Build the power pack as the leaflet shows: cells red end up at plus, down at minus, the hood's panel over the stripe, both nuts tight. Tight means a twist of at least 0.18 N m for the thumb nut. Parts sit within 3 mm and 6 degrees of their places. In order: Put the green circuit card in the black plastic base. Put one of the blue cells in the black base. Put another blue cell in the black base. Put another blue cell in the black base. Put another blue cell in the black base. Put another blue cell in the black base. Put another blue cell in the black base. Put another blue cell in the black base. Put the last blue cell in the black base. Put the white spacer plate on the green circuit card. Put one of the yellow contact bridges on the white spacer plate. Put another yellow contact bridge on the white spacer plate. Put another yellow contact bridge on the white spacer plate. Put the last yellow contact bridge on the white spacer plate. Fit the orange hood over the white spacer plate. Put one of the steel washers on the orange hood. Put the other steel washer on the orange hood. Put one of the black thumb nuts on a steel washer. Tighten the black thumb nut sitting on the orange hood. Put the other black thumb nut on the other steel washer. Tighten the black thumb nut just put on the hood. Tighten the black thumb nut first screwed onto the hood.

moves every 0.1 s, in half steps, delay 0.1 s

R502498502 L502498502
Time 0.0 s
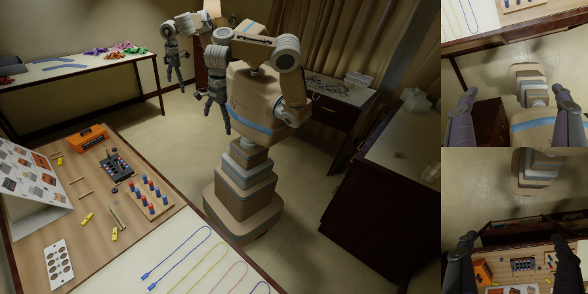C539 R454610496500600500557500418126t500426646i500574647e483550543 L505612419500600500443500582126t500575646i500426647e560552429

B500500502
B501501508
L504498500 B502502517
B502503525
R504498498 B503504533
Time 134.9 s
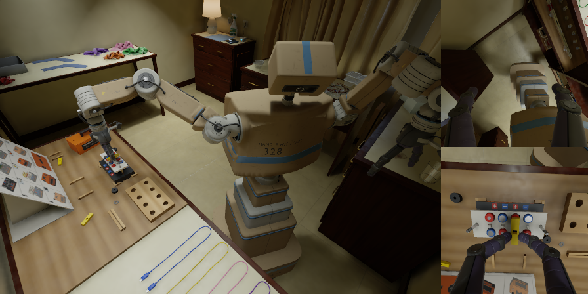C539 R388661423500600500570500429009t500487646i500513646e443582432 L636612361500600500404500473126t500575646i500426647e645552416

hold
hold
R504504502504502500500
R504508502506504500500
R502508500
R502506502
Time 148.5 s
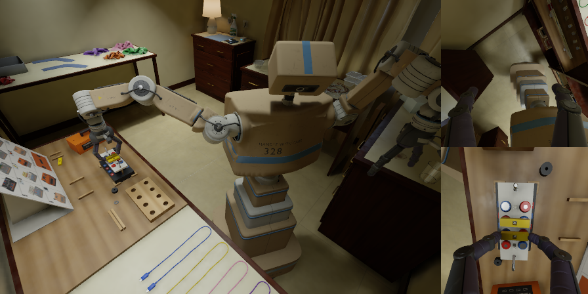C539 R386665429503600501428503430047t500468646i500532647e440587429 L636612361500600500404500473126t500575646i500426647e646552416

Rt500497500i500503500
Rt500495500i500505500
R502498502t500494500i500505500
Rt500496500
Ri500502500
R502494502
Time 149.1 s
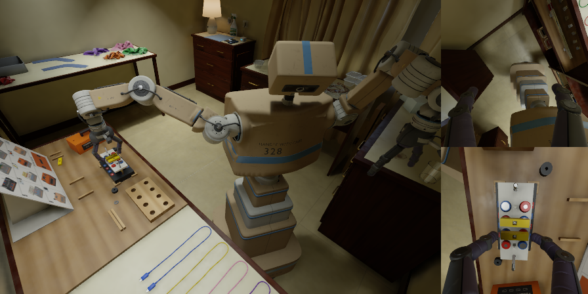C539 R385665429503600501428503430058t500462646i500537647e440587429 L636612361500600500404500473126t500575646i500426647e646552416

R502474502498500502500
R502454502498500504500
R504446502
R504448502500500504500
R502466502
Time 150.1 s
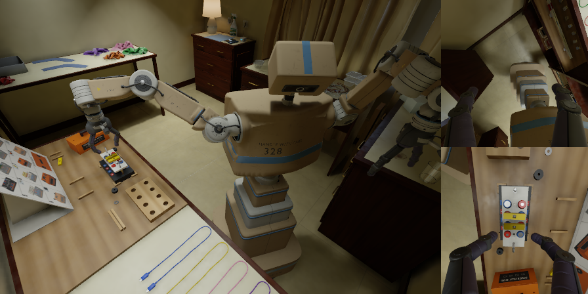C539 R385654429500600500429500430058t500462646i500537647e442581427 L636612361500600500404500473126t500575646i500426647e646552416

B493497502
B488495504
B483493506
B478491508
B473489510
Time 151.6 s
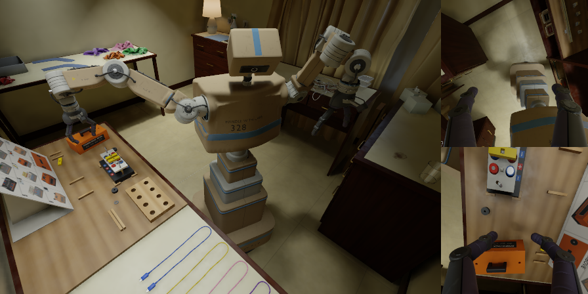C539 R348654448500600500440500420058t500462646i500537647e404581455 L606612419500600500409500459126t500575646i500426647e607552474

B436473524
B435472525
B433471525
B432471525
B432471525
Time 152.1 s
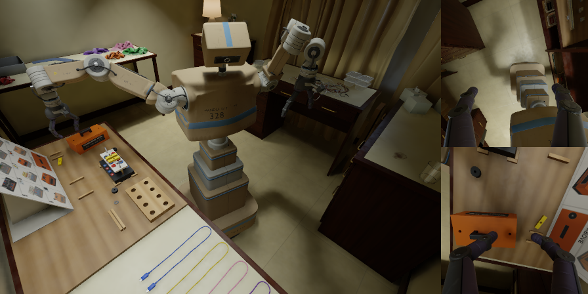C539 R323654457500600500447500415058t500462646i500537647e379581469 L583612451500600500413500451126t500575646i500426647e579552507

B432471526
B431471526
B433472525
B434472525
B437473524
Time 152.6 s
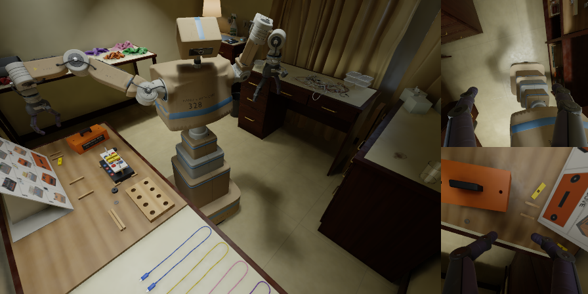C539 R295654464500600500456500410058t500462646i500537647e352581481 L554612486500600500418500442126t500575646i500426647e548552537

B438473523
B441475522
B444476521
B445477520
B449479519
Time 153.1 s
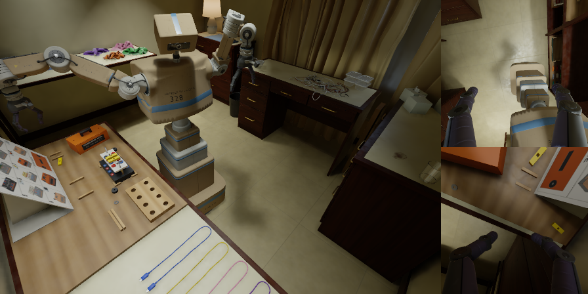C539 R275654468500600500463500407058t500462646i500537647e328580489 L531612508500600500423500437126t500575646i500426647e518552561

B452480518
B457482516
B460483515
B465485513
B469487511
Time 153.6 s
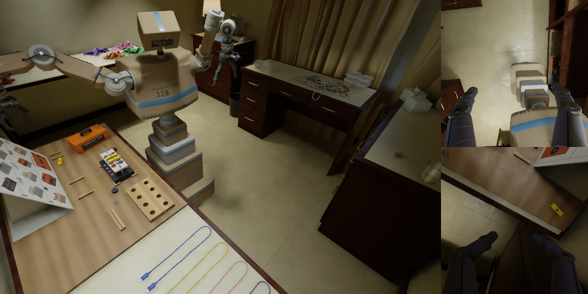C539 R258654469500600500469500405058t500462646i500537647e310580494 L512612525500600500427500432126t500575646i500426647e495552577

B474490509
B479492508
B484493507
B489495504
B494498502
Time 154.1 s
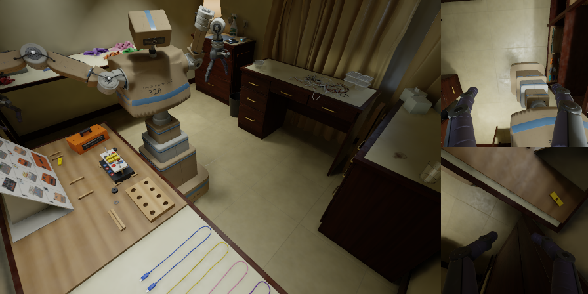C539 R250654470500600500471500404058t500462646i500537647e301580496 L502612532500600500428500430126t500575646i500426647e485552584

hold
hold
hold
hold
hold
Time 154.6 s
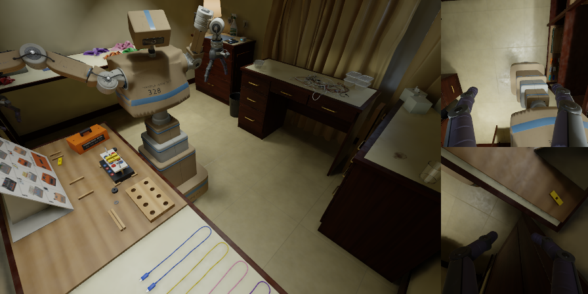C539 R250654470500600500471500404058t500462646i500537647e301581496 L502612532500600500429500430126t500575646i500426647e484552584

hold
hold
R505486488500480502500
R508478473500458502500
R509490463500440504500
R509512461500428506500
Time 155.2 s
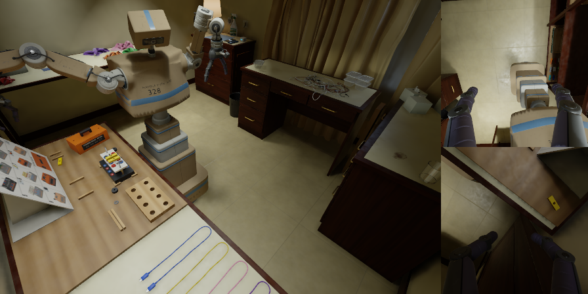C539 R252652464498600500498500400058t500462646i500537647e303578493 L502612532500600500429500430126t500575646i500426647e484552584

R509522463500422506500
R509524463498420506500
R509524463496420506500
R511524461496418506500
R509524461496420504500
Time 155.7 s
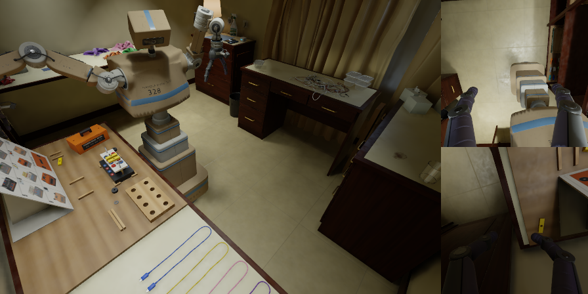C539 R254658454494600496559500419058t500462646i500537647e304578493 L502612532500600500429500430126t500575646i500426647e484552585

R509526461494420504500
R509526463494420504500
R509524463494420504500
R507524462494422502500
R507526462492422501500
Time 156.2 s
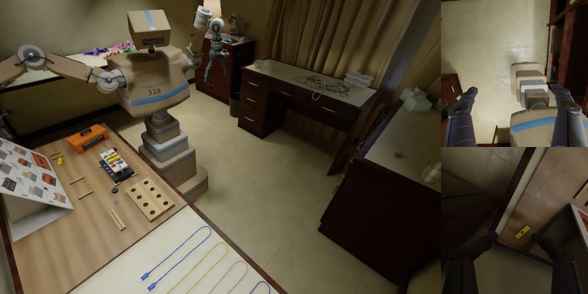C539 R256666443498599489598500481058t500462646i500537647e303581488 L502612532500600500429500430126t500575646i500426647e484552585

R507528464492422499500
R506530468494422500500
R504530474494434500500
R503528482494446500500
R503516492496468500500
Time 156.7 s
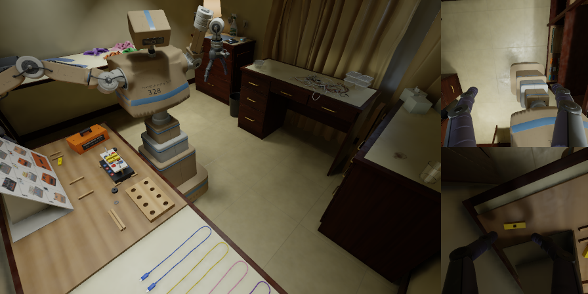C539 R258674434508599485588500547058t500462646i500537647e302591481 L502612532500600500429500430126t500575646i500426647e484552585

R502504498
hold
R500498502
hold
hold
R502492504510504507500
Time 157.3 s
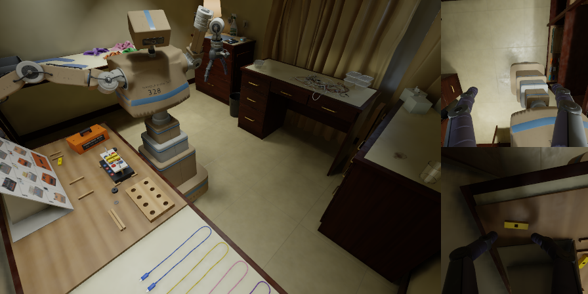C539 R258676433509598485584500555058t500462646i500537647e302592481 L502612532500600500429500430126t500575646i500426647e484552585

R502490506519508511500
R503494508521508512500
R501500508517506509500
R499502508
hold
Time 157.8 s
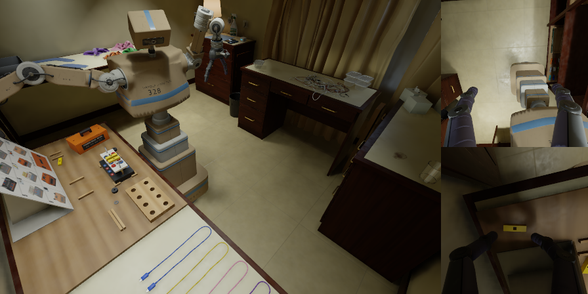C539 R258676434500600500587500550058t500462646i500537647e306591474 L502612532500600500429500430126t500575646i500426647e484552585

R500498504500500500500
hold
hold
hold
R502508502
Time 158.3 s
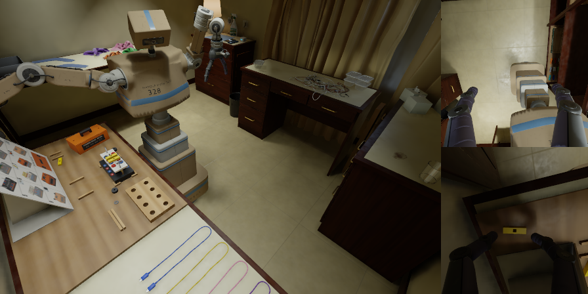C539 R258676435500600500587500550058t500462646i500537647e306591473 L502612532500600500429500430126t500575646i500426647e484552585

R502520502500498500500
R502526502
R502522502
R502516502
R502510502
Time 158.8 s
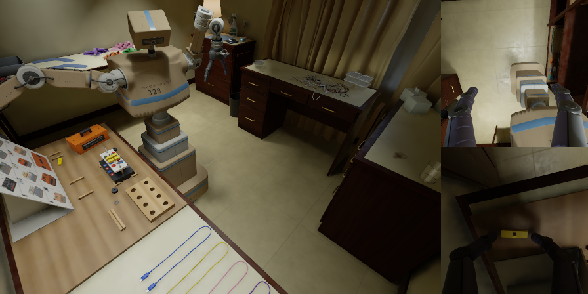C539 R258682434500600500586500551058t500462646i500537647e306594473 L502612532500600500429500430126t500575646i500426647e484552585

hold
hold
hold
R500496504t500505500i500495500
hold
Rt500505500i500495500
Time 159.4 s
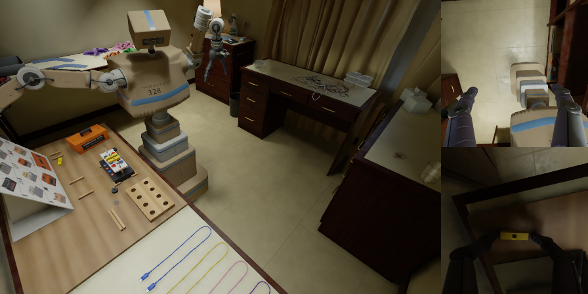C539 R258683434500600500586500551055t500464646i500536647e305595473 L502612532500600500429500430126t500575646i500426647e484552585

Rt500505500i500495500
Rt500505500i500494500
Rt500501500i500499500
Rt500503499i500494498
Rt500506498i500490497
Ri500491498
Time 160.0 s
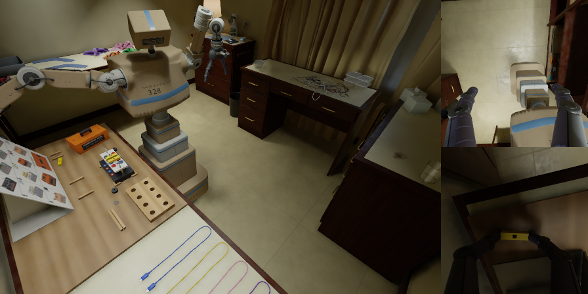C539 R258683434500600500586500551046t500468646i500531646e305595473 L502612532500600500429500430126t500575646i500426647e484552585

Rt500507499
Ri500492499
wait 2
R500492502
R500482502
R502468504
R502454504
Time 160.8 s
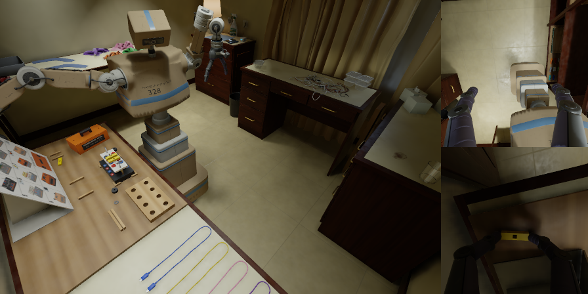C539 R258681434500600500586500551046t500469646i500531647e306593473 L502612532500600500429500430126t500575646i500426647e484552585

R500440504
R500444502
R500458502
R500476502
R502488502
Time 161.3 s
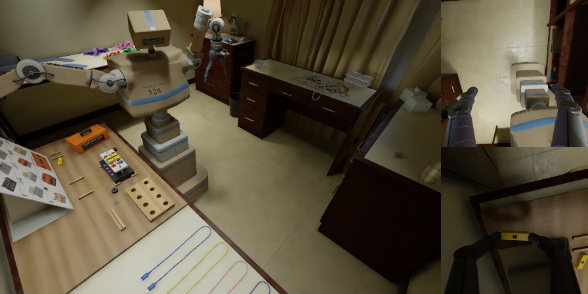C539 R258669434500600500586500551046t500469646i500531647e308587474 L502612532500600500429500430126t500575646i500426647e484552585

hold
hold
R500498504
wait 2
Re497518492
Re495526490
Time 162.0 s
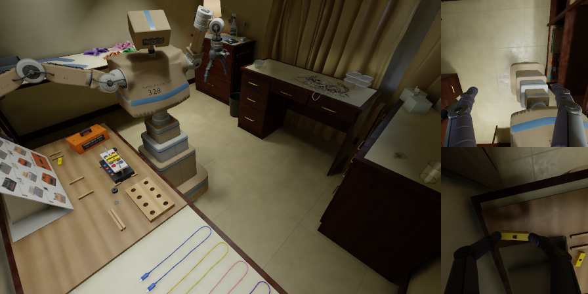C539 R258668434500600500586500551046t500469646i500531647e308588473 L502612532500600500429500430126t500575646i500426647e484552585

Re495530488
R502498504e499526484
R518494523e493492514
R539490549500498500500
R557484570500496500500
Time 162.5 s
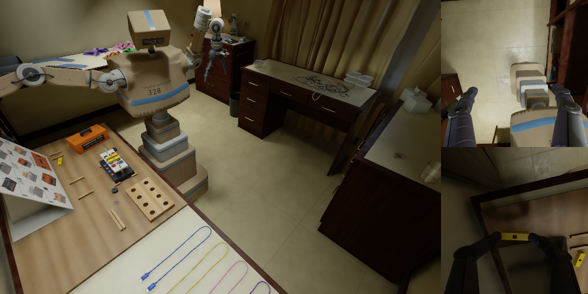C539 R260668437500600500586500551046t500469646i500531647e305587479 L502612532500600500429500430126t500575646i500426647e485552585

R566484581502494500500
R577486578502494500500
R585486566500496498500
R595484543500496498500
R603484519502494498500
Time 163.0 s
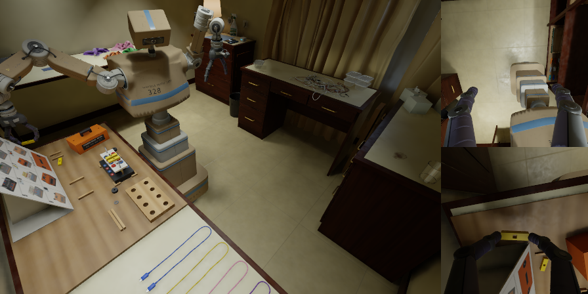C539 R280665455499600499584501555046t500469646i500531647e302575506 L502612532500600500429500430126t500575646i500426647e484552584

R607486492
R604488469500496496500e502504478
R598488451500494496500e499512456
R587486440e507508436
R587484434500496498500e519496425
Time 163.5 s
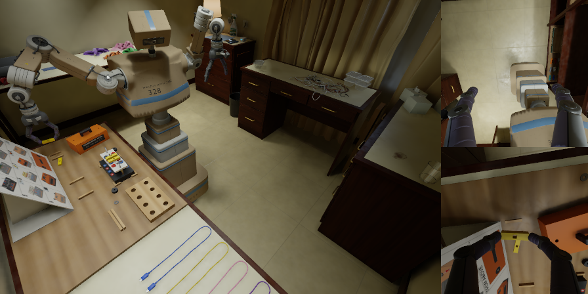C539 R306662449499600500581501559046t500469646i500531647e304575499 L502612532500600500429500430126t500575646i500426647e484552584

R587486436500494498500e529492426
R590486446
R596486453500496498500
R601486463498494498500
R604486471498494498500
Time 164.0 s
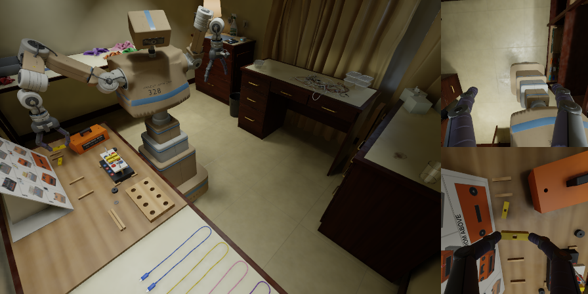C539 R333658432499600500578500563046t500469646i500531647e312574481 L502612532500600500429500430126t500575646i500426647e484552585

R606486478498494498500
R608486480
R608484480500496498500
R606484480500494498500
R604486479498494498500
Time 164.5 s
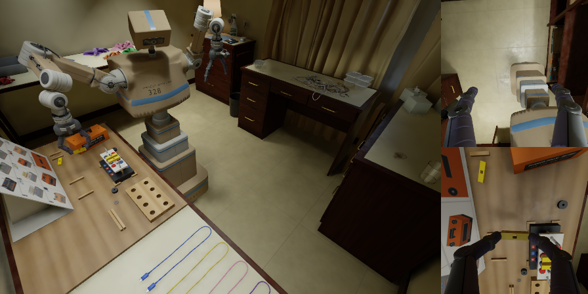C539 R359656427499600500576500566046t500469646i500531647e328571468 L502612532500600500429500430126t500575646i500426647e484552585

R606486480498494498500
R608484480500494498500
R604486479500494498500e585500464
R592502483e571516463
R575524485498496498500e555530462
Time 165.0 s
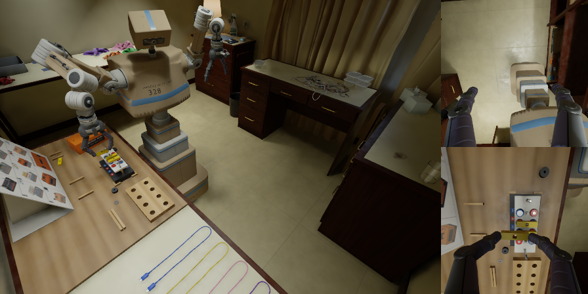C539 R387653421499600501572500569046t500469646i500531647e350569459 L502612532500600500429500430126t500575646i500426647e484552585

R545536491e532532470
R516536497
R502522502
hold
R500498504
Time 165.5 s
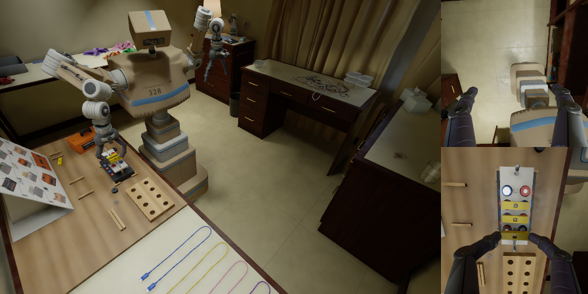C539 R395661419500600500571500570046t500469646i500531647e354574454 L502612532500600500429500430126t500575646i500426647e484552585

hold
R500498502
hold
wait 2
R498496504
hold
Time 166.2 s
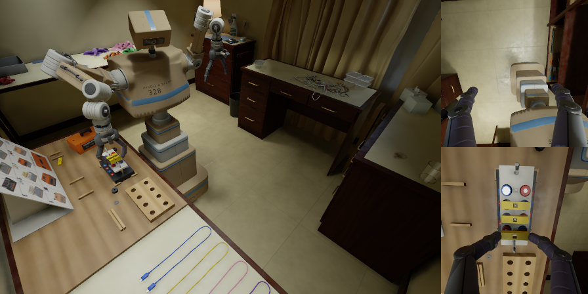C539 R395662420500600500571500570046t500469646i500531647e354574454 L502612532500600500429500430126t500575646i500426647e484552585

hold
hold
R500500502504498500500
R498506502508496503500
R498508502
R500506502
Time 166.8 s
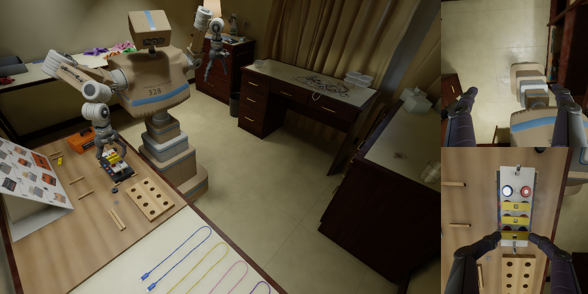C539 R394663419499600504570498571046t500469646i500531647e356575453 L502612532500600500429500430126t500575646i500426647e484552585

R500504504
R500504504
R500502504
R500502504
hold
